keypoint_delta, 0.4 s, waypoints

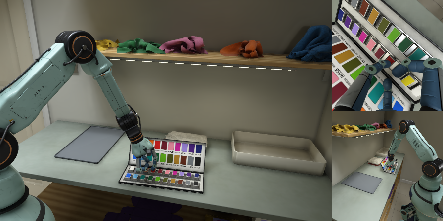R -47 625 915, 41 91 -1, -91 41 2, 9, tips 0 0 146, 16 9 108, -17 9 109. Base. Camera 1476, 1 36 93, 100 -2 0

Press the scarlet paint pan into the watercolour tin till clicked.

R504492501503499499494502499t500500502i501500500m500500500 B500500500
